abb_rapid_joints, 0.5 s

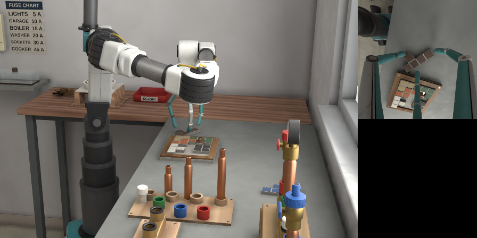R joints 79 51 -77 130 -96 98 -73, 342 -133 33, 0 0 -100, 88 -48 0, 85, tips 0 -46 200, 53 30 200, -35 20 200. Torso joints 316. Base. Camera -22 -1926 645, 17 94 -30, 98 -18 0
MoveAbsJ [78.9,50.9,-76.5,130.3,-96.0,97.6,-73.4], vmax, fine, tool0;
g_MoveTo 85.1;
Set_thumb [0.0,-45.9,199.7];
Set_index [53.1,30.4,199.7];
Set_middle [-34.5,19.8,199.8];
Set_torso [315.9];
Set_base [0.0,0.0,0.0];

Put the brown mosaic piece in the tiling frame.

MoveAbsJ [77.7,50.7,-77.3,130.2,-97.6,96.8,-73.4], vmax, fine, tool0;
g_MoveTo 86.9;
Set_thumb [0.0,-46.0,199.7];
Set_index [54.6,31.0,199.6];
Set_middle [-34.7,19.6,199.9];
